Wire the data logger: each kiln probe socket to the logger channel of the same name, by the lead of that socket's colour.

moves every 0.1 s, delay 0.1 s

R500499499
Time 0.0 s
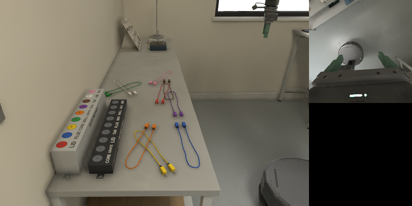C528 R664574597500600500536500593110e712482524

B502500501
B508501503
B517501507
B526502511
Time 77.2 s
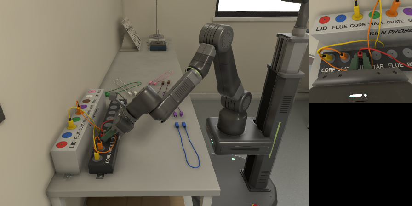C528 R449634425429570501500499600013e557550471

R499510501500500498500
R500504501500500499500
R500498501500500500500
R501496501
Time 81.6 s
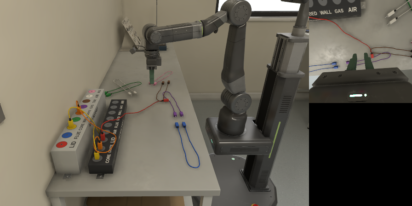C528 R495612508500600500500500600022e585532509

hold
hold
hold
R502500505500503500500
R503501510500506500500
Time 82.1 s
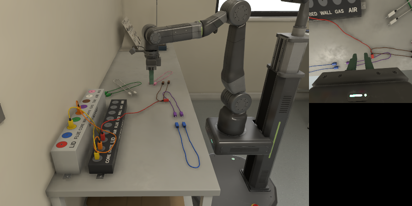C528 R495612507500600500500500600022e584532509

R505503517500511500500
R506505523500514500500
R507506528501517500500
R507506529501518500500
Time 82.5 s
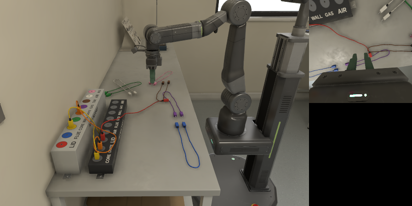C528 R496614514501600500515500599022e585532510

R507506529500518501500
R507506529500518501500
R507505529500518500500
R507506529500518500500
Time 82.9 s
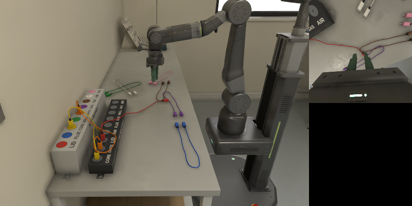C528 R499616527500600500541500591022e587531513

R507506529501518500500
R507506529501518500500
R506506529500518500500
R506506529500518500500
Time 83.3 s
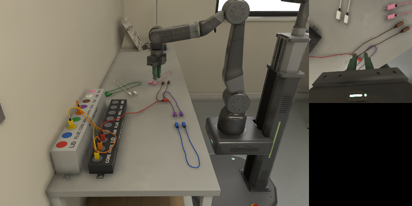C528 R502619540500600500564500577022e586531515

R507506529501518500500
R507506529501518500500
R507506529500518500500
R507506529500518500500
